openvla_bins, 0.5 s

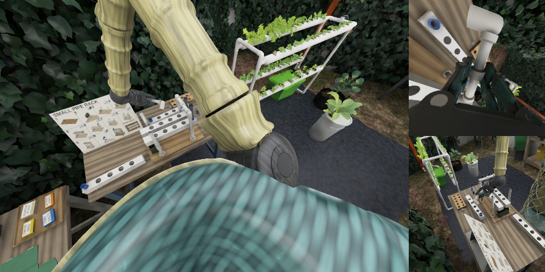R -348 -231 871, 23 -16 96, 22 -95 -21, 28. Base. Camera 854, -1 -56 -83

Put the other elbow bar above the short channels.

135 143 76 176 174 155 1 128 128 128
